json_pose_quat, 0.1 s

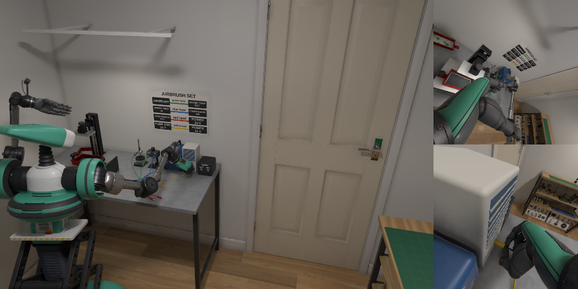R 609 -607 32, 36 -8 -93, -23 -97 -1, 0, tips 18 37 106, 19 54 108, 6 44 64, -10 42 57, -21 41 52. L 404 30 548, -24 -96 -15, -89 16 43, 96, tips 15 12 123, 21 -106 124, 4 -106 125, -13 -107 122, -28 -104 102. Base. Camera -1251 -782 1097, 91 -1 -42, -1 -100 0
{"right": {"position": [0.609, -0.607, 0.032], "rotation": [0.018, 0.975, -0.115, 0.189], "gripper": 0.000, "thumb": [0.018, 0.037, 0.106], "index": [0.019, 0.054, 0.108], "middle": [0.006, 0.044, 0.064], "ring": [-0.010, 0.042, 0.057], "little": [-0.021, 0.041, 0.052]}, "left": {"position": [0.404, 0.030, 0.548], "rotation": [0.591, 0.588, -0.480, 0.274], "gripper": 0.096, "thumb": [0.015, 0.012, 0.123], "index": [0.021, -0.106, 0.124], "middle": [0.004, -0.106, 0.125], "ring": [-0.013, -0.107, 0.122], "little": [-0.028, -0.104, 0.102]}, "base": [0.000, 0.000, 0.000]}

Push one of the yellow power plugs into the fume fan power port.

{"right": {"position": [0.604, -0.605, 0.038], "rotation": [0.018, 0.976, -0.111, 0.189], "gripper": 0.008, "thumb": [0.017, 0.029, 0.106], "index": [0.017, 0.067, 0.107], "middle": [0.006, 0.043, 0.073], "ring": [-0.010, 0.041, 0.062], "little": [-0.021, 0.040, 0.058]}, "left": {"position": [0.403, 0.031, 0.548]}}
